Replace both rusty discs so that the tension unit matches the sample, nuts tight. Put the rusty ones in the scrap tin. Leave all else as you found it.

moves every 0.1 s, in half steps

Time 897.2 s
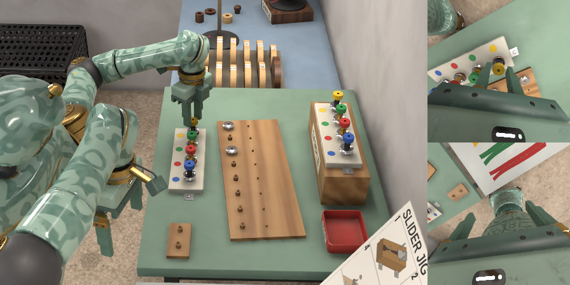C537 R459698445500600501467501406110e441645375 L486739582501600500568500573033e419707589

L500500500500534500477
L498498499500470500500e500496500
L498498499500416500500
L500498500500390500500e494470504
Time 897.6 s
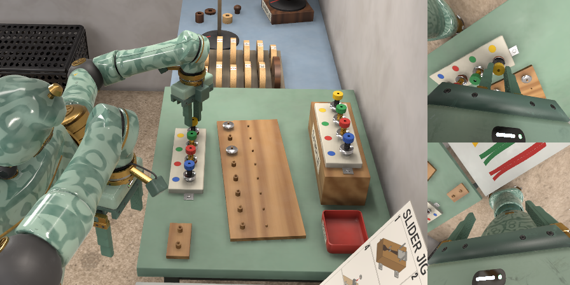C537 R459698445500600501467501406110e441645375 L486739582501600500559500581024e419707589

L500498500500386500500
L500498500500384500500
L500498500500384500500e490466502
L500498500500386500500
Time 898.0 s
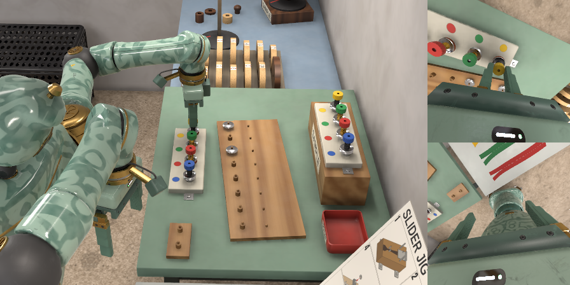C537 R459698445500600501467501406110e441645375 L486738582500600500480500598024e417699590

L500498500500386500500e493468501
L500500500500386500500
L500500500500384500500e494466499
L500500500500384500500
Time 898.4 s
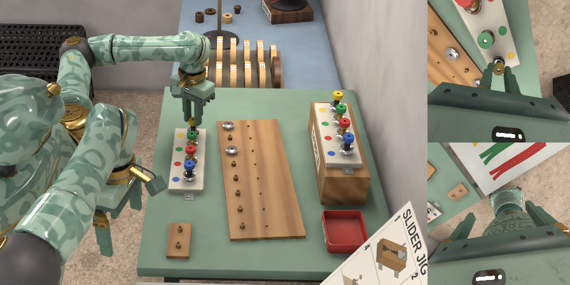C537 R459698445500600501467501406110e441645375 L486738582500600500414500551024e416692590

L500500500500384500500e495468497
L500500500500386500500
L498500499500386500500e496466496
L498500499500386500500
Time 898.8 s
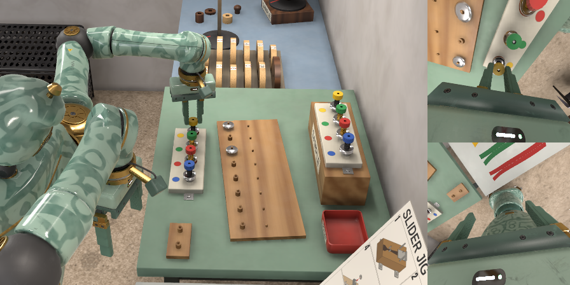C537 R459698445500600501467501406110e441645375 L486738582500600500404500471024e415684589

L498500499500386500500e499464493
L498500499500384500500
L498500499500386500500e502462492
L498500499500386500500
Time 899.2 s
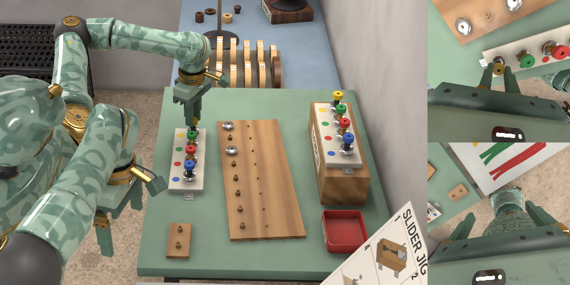C537 R459698445500600501467501406110e441645375 L487738583501600500457500410024e415676588

L498500499500384500500e505460489
L498500499500384500500
L497500501499386502500e507460486
L497500501499386502500
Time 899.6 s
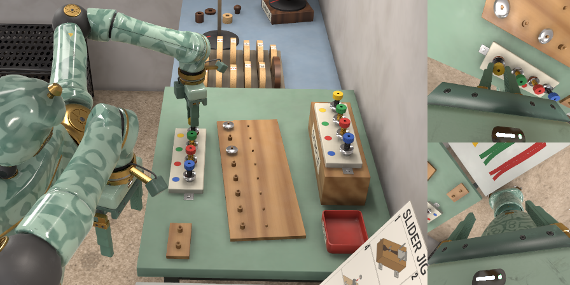C537 R459698445500600501467501406110e441645375 L487738583501600500538499407024e416667585

L497500501499386502500e511456483
L498500499499384502500
L498500499499384502500e517454479
L498500499499386502500
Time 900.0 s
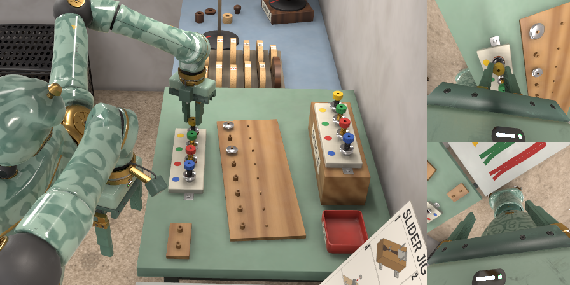C537 R459698445500600501467501406110e441645375 L487738583501600500594499466024e419658581

L497502501499386502500
L497502501499386502500e526452470
L497502501499386502500
L497500501499386502500
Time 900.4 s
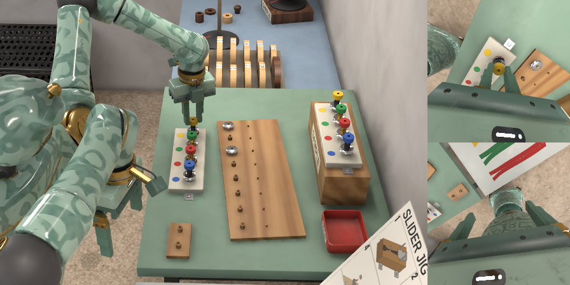C537 R459698445500600501467501406110e441645375 L487738583501600499589499546024e424647575

L497500501501392503500e534458463
L497500501501422503500
L497502501499458502500
L497502501499484502500
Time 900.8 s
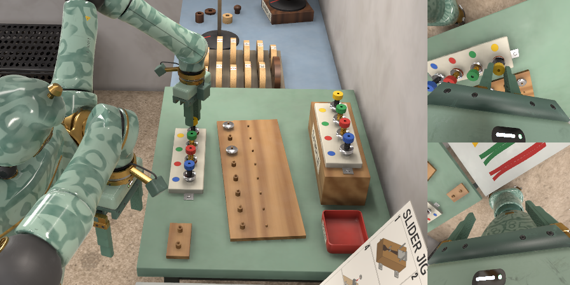C537 R459698445500600501467501406110e441645375 L487738582501600500550499587024e429641569

hold
hold
L500500500500500500500
hold
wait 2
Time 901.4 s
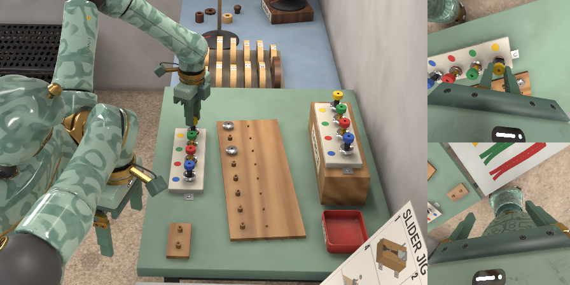C537 R459698445500600501467501406110e441645375 L487738582501600500547500588024e430641568

L497500501500548500510
L497500501500594500509
L497500501500614500500
L498500499500614500500e467552539
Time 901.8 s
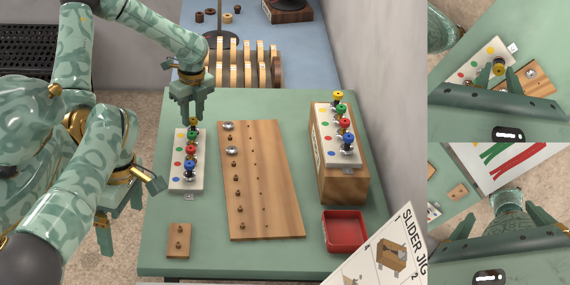C537 R459698445500600501467501406110e441645375 L486738583501600500585499552033e425646574

L500500500500616500500
L500500500500614500500
L500500500500612500500e479548528
L498500499500614500500
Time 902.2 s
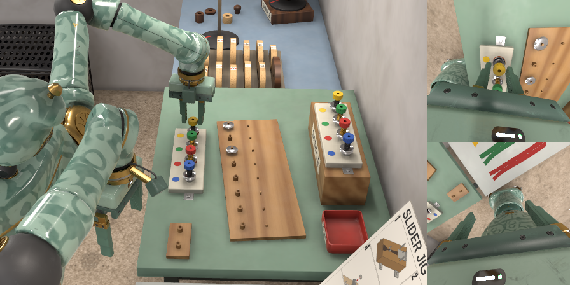C537 R459698445500600501467501406110e441645375 L486738583501600500596499472033e419657581

L500498500500614500500e484550523
L500498500500614500500
L500500500500616500500
L498500499500616500500e489546517
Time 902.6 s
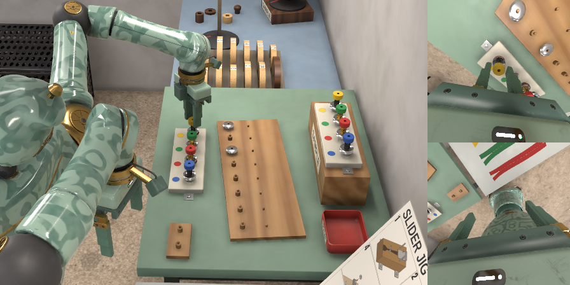C537 R459698445500600501467501406110e441645375 L486738583500600499544499410033e416667585

L498498499500614500500
L500498500500614500500e494544513
L500500500500614500500
L500500500501614498500e497542510
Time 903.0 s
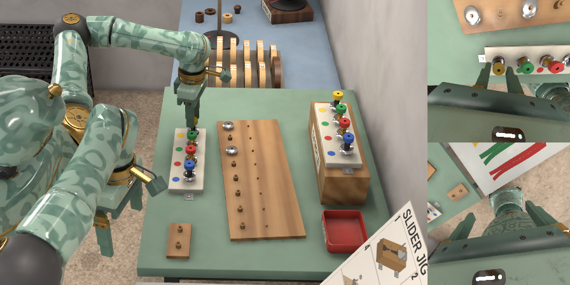C537 R459698445500600501467501406110e441645375 L486738583500600499463499407033e415676588

L498498499501614498500
L498498499500616500500e498540508
L498500499502614501500
L500500500500614500500e502540505
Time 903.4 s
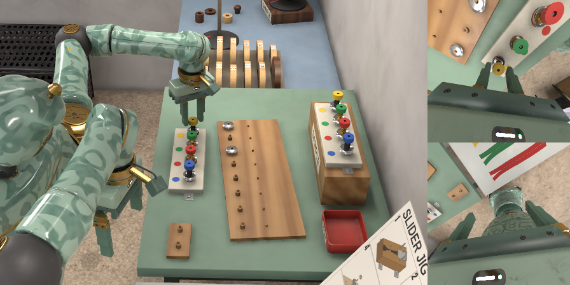C537 R459698445500600501467501406110e441645375 L486738582501600500406500465033e415684589

L500498500500614500500
L500498500500614500500e504538504
L500498500500614500500
L497498501500614500500e504536502
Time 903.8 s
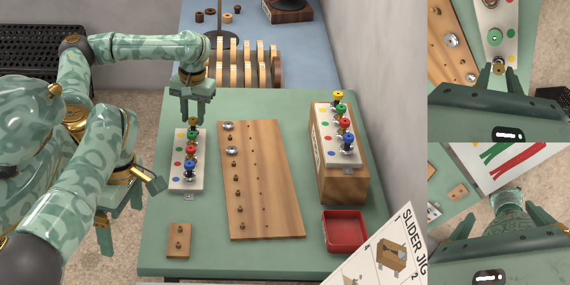C537 R459698445500600501467501406110e441645375 L486738582500600499411501545033e416692590

L497500501500614500500
L500500500501616498500e509538500
L500498500500614500500
L498498499500614500500e507534499
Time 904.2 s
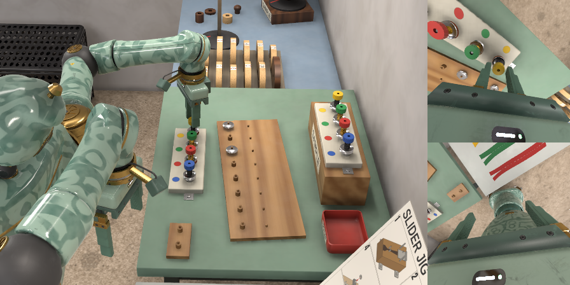C537 R459698445500600501467501406110e441645375 L486738583501600499473501596033e417699590

L498500499500614500500
L500498500500614500500e513536497
L499498502500614500500
L499498502500608500500
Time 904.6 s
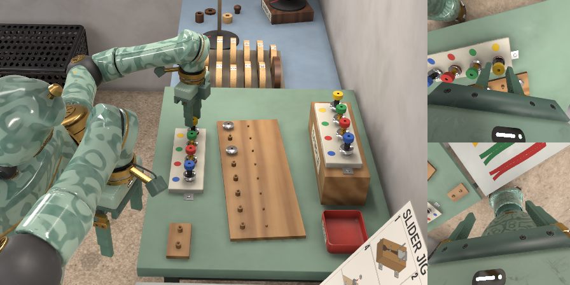C537 R459698445500600501467501406110e441645375 L486738582500600500553500585033e419706590

L497500501500576500500e507520499
L498500499500534500477
L500500500500470500500
L500498500500416500500e496478503
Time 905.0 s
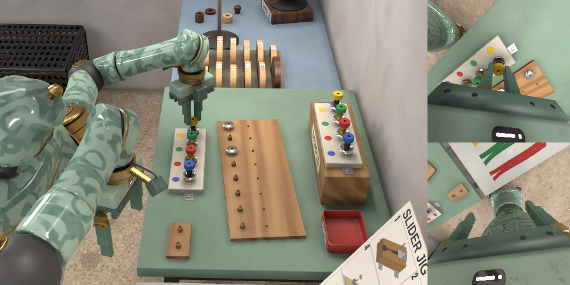C537 R459698445500600501467501406110e441645375 L486738583501600500573500569022e419708589

L500498500500390500500
L500498500500384500500
L500500500500384500500e492466503
L500500500500384500500
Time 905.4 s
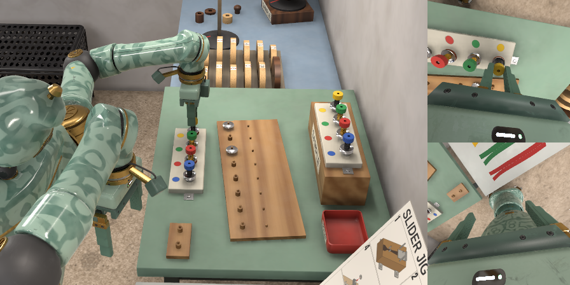C537 R459698445500600501467501406110e441645375 L486738582501600500500500600022e417701590

L500500500500386500500e493468501
L502500501500386500500
L502500501500386500500e496466500
L501500503500386500500
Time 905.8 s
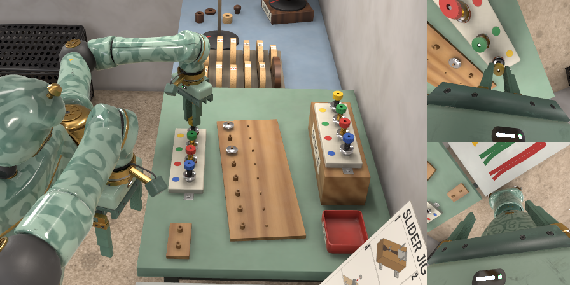C537 R459698445500600501467501406110e441645375 L486738582501600500426501568022e416694590

L499500502500386500500e496466498
L499500502500384500500
L499500502500384500500e497466496
L499500502500386500500
